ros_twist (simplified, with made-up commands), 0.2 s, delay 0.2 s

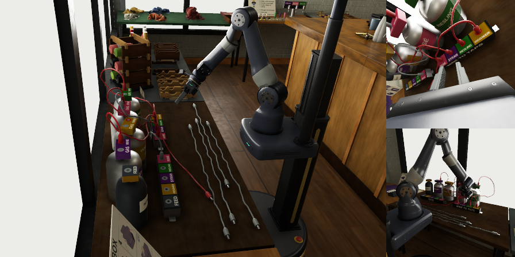R 468 -223 177, 65 26 -72, -15 -88 -45, 28. Base. Camera 698 1295 891, -18 -85 -49, -98 17 6

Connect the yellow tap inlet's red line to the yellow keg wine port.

twist: {linear: {x: -0.026, y: 0.260, z: -0.009}, angular: {x: 0.80, y: 0.53, z: -0.31}}
gripper: {position: 0.028}
cmd_vel: {linear: {x: 0.000, y: 0.000}, angular: {z: 0.00}}
